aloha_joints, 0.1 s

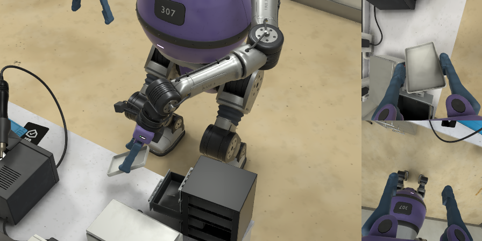R joints 118 15 -94 81 -64 97 -114, 478 -46 322, 0 0 -100, 0 -100 0, 100. L joints 83 31 -82 57 90 -63 137, 714 226 114, 36 -31 -88, -88 -42 -22, 79. Torso joints 152. Camera 1505 889 1312, -58 -37 -72, -53 85 -1
[1.454, 0.539, -1.435, 1.001, 1.575, -1.100, 2.385, 0.79, 2.064, 0.270, -1.646, 1.416, -1.109, 1.701, -1.983, 1.00, 0.152]

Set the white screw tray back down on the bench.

[1.363, 0.524, -1.357, 0.982, 1.661, -1.022, 2.339, 0.74, 2.065, 0.270, -1.645, 1.415, -1.108, 1.702, -1.983, 1.00, 0.152]
